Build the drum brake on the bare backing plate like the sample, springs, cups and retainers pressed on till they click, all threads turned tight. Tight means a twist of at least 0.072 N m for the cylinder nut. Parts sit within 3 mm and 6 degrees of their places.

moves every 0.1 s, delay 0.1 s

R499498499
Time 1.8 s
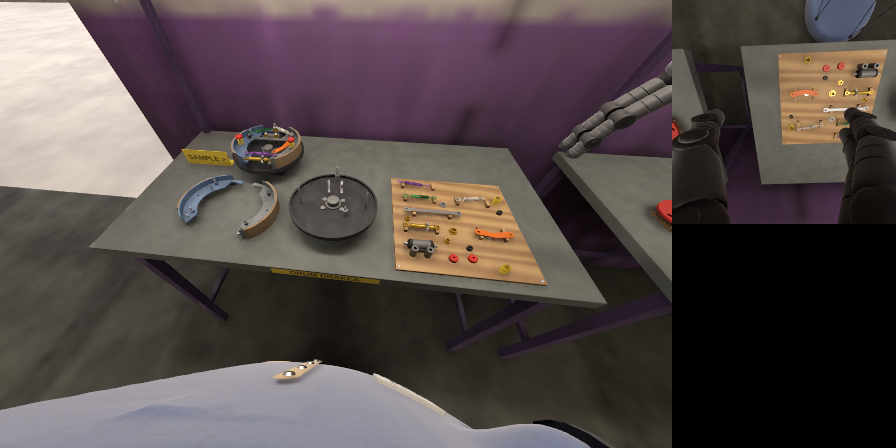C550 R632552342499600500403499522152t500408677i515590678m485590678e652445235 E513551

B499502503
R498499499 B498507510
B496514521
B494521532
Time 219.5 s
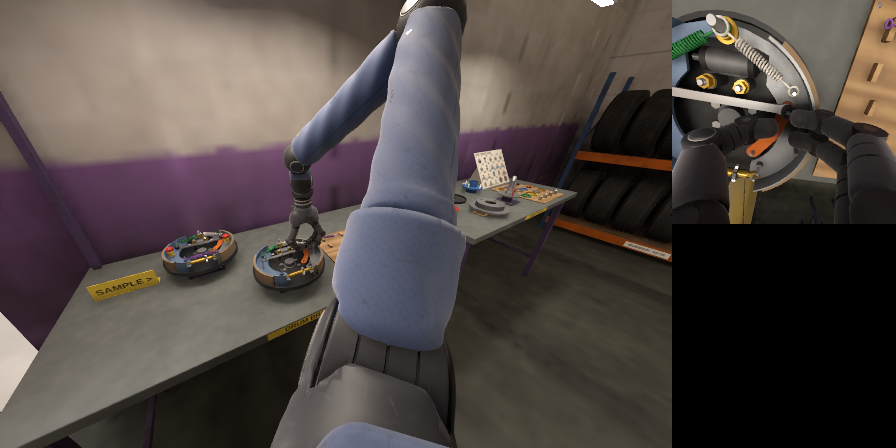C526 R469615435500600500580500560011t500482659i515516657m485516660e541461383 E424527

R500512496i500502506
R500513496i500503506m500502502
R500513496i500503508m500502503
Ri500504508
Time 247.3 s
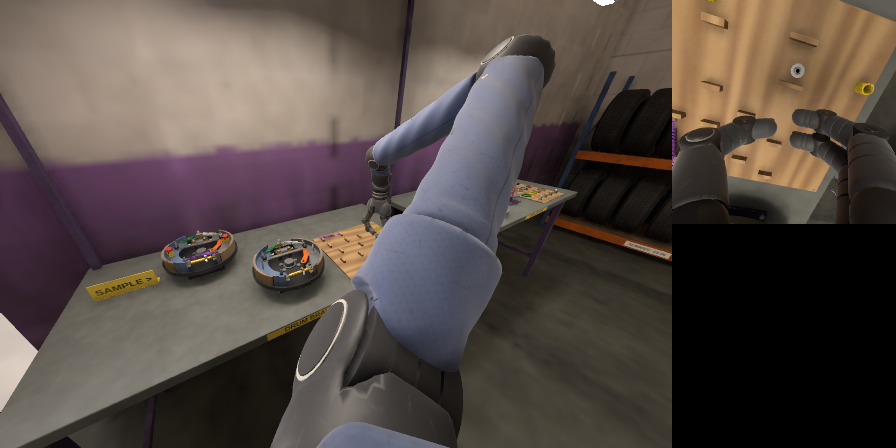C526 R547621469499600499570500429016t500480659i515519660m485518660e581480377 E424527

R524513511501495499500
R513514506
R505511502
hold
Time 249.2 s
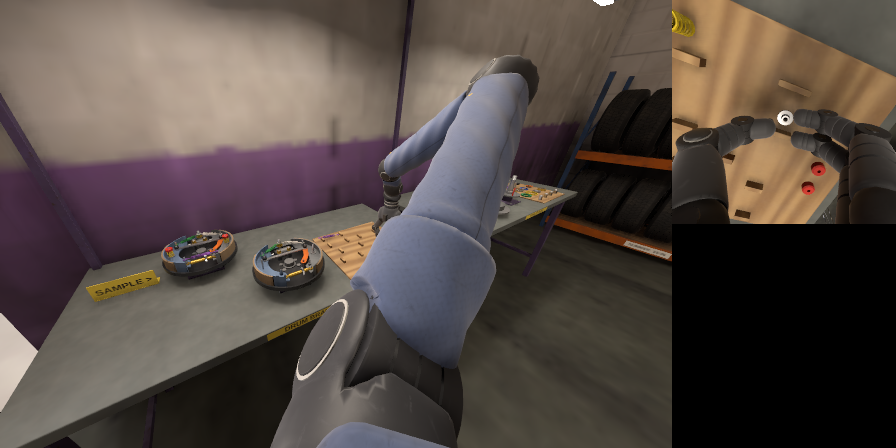C526 R556634475500600499574500433019t500478658i515520660m485520660e581486381 E424527

R500508498e499512509
R499505498
R499503499
hold
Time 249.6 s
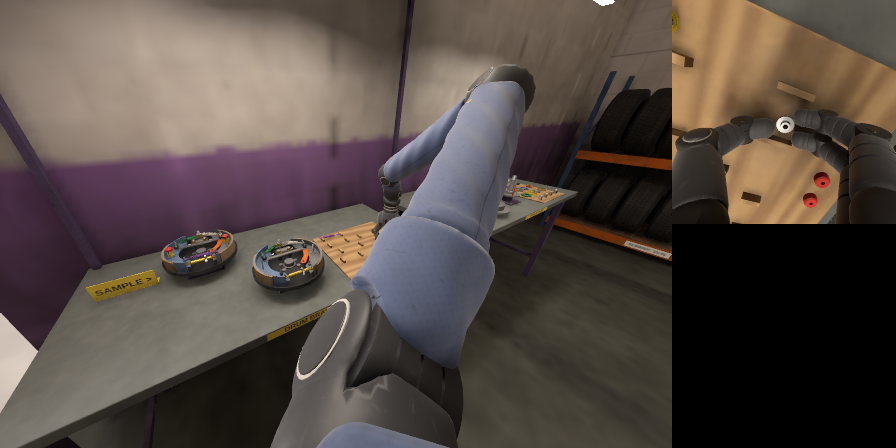C526 R556638475500600499574500433020t500478658i515520660m485520660e582489383 E424527

hold
Rt500504500i500496500m500496500
Rt500505500i500495500
Ri500495500m500495500
Rt500504500i500495500m500496500
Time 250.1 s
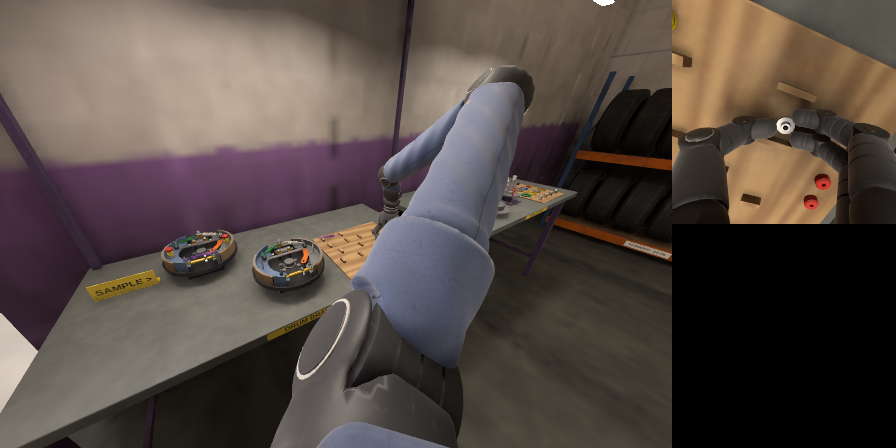C526 R556639475500600499574500433014t500481658i515517660m485518660e582489383 E424527

Rt500500501i500495500m500496500
Rt500500499i500499499m500499499
Rt500502498i500498498m500498498
hold
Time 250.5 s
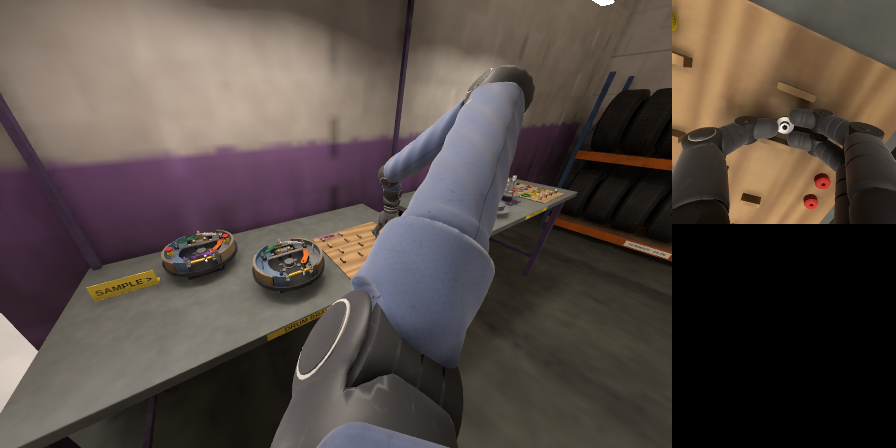C526 R556638475500600499574500433011t500482658i515515660m485515660e582489383 E424527

Rt500504499i500497499m500497499
hold
hold
R499490499
R498480498
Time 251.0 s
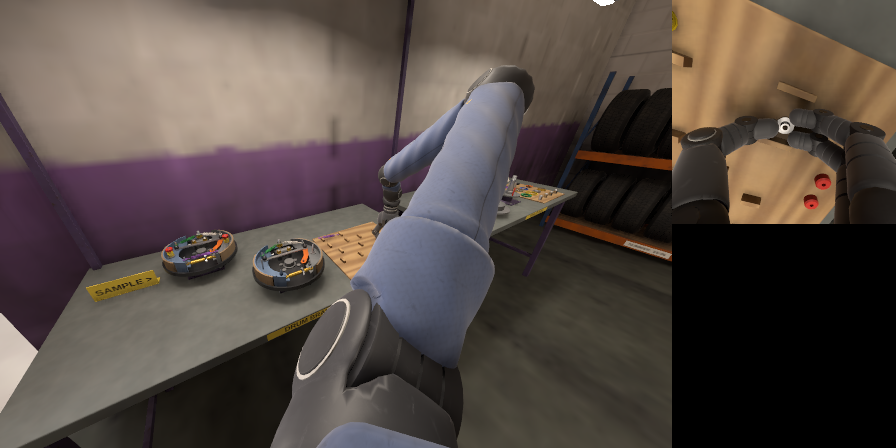C526 R556637475500600499574500433011t500482659i515515660m485516660e582489382 E424527

R494471495
R486468491
R471472484500499500500
R458480477e496493498
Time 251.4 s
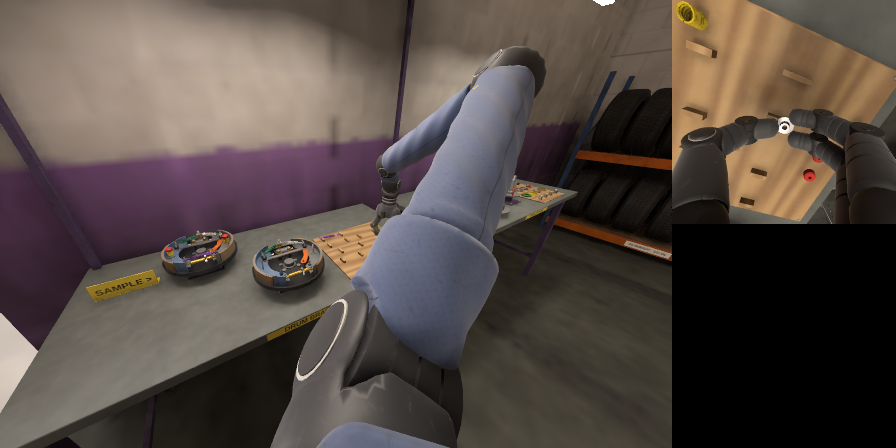C526 R550626471500600500575500433011t500482659i515515660m485516660e581481378 E424527

R451483473e496495499
R448483472e494496501
R447482471499499500500e493495502
R447481471
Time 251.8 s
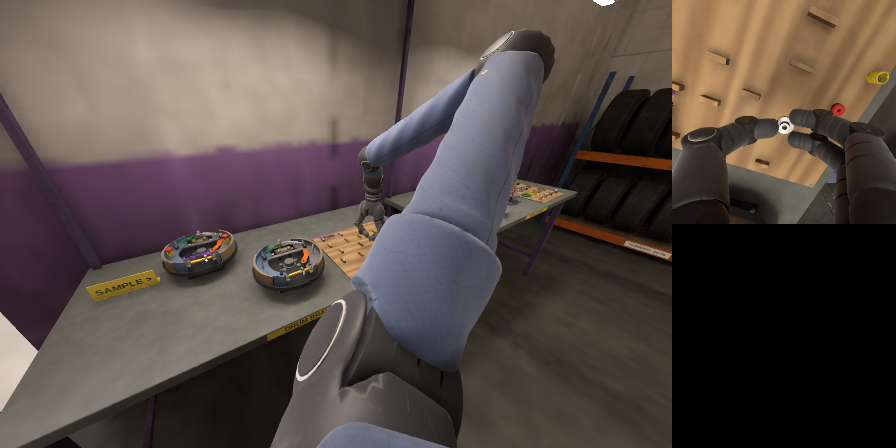C526 R531619461500600500575500434011t500482659i515515660m485516660e580478376 E424527

R447482471499499501500
R447483471499499501500
R448482471499499501500
R448483470499499501500
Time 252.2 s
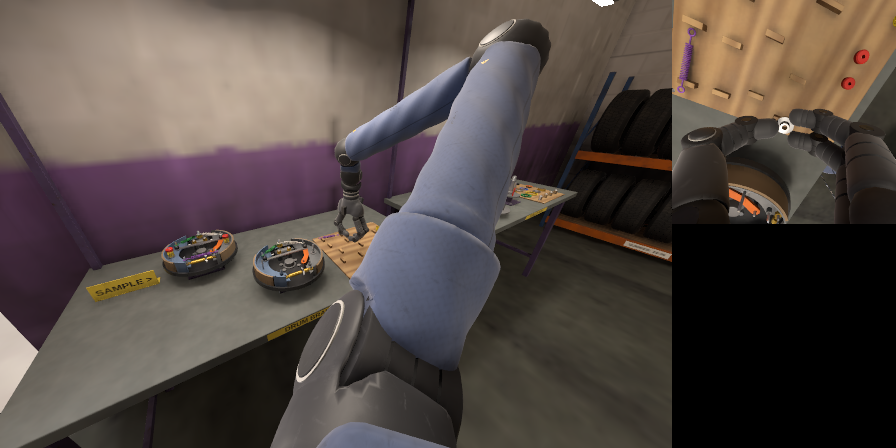C526 R509612449501600500576499435010t500482659i515515660m485516660e577474376 E424527

R447484470500499501500
R447487470500499501500
R447490470499499501500
R446494470
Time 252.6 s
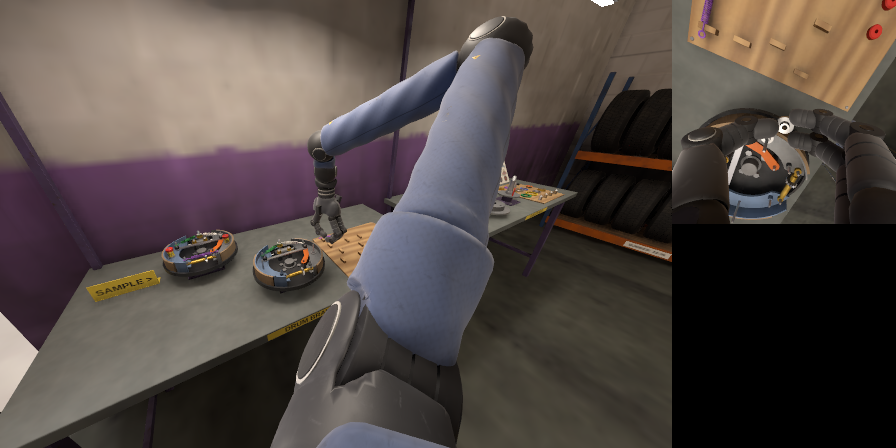C526 R484606434500600500577500436010t500482659i515515660m485516660e569473380 E424527

R445496470499499501500
R446497470499498501500
R447497470
R447498469
